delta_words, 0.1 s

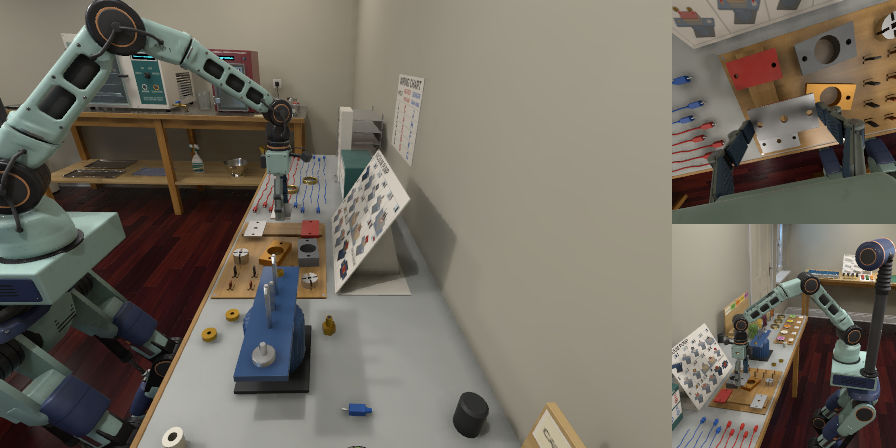R -151 404 859, 0 100 1, 4 1 -100, 105. Base. Camera 514, 2 47 88, 100 -3 0

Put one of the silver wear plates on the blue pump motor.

R right 9 up 31 near 52 tipaway 0 close 6 B500500500
